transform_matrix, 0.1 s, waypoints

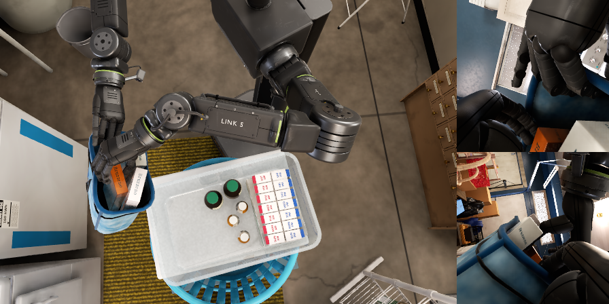R 542 156 1439, 69 39 -61, -3 86 52, 12, tips 15 22 106, 18 44 103, 4 49 102, -12 56 101, -29 100 76. L 553 240 1469, 55 32 -77, -82 34 -45, 29, tips 13 -16 105, 18 -57 105, 4 -58 105, -11 -59 103, -23 -56 92. Camera 400 470 2136, -11 -21 -97, -86 50 -1
right matrix: -0.727 -0.026 0.686 0.542 0.339 0.856 0.391 0.156 -0.597 0.517 -0.613 1.439; gripper: 0.012; thumb: 0.015 0.022 0.106; index: 0.018 0.044 0.103; middle: 0.004 0.049 0.102; ring: -0.012 0.056 0.101; little: -0.029 0.100 0.076
left matrix: -0.119 -0.823 0.555 0.553 -0.883 0.343 0.320 0.240 -0.454 -0.452 -0.768 1.469; gripper: 0.029; thumb: 0.013 -0.016 0.105; index: 0.018 -0.057 0.105; middle: 0.004 -0.058 0.105; ring: -0.011 -0.059 0.103; little: -0.023 -0.056 0.092

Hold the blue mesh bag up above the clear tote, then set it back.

right matrix: -0.725 -0.027 0.688 0.541 0.342 0.853 0.394 0.156 -0.597 0.521 -0.609 1.440; gripper: 0.000; thumb: 0.015 0.036 0.102; index: 0.018 0.043 0.103; middle: 0.003 0.045 0.099; ring: -0.011 0.053 0.099
left matrix: -0.119 -0.823 0.555 0.553 -0.883 0.344 0.320 0.240 -0.454 -0.452 -0.768 1.470; gripper: 0.034; thumb: 0.013 -0.015 0.105; index: 0.018 -0.061 0.105; middle: 0.004 -0.061 0.105; ring: -0.010 -0.062 0.103; little: -0.023 -0.062 0.092
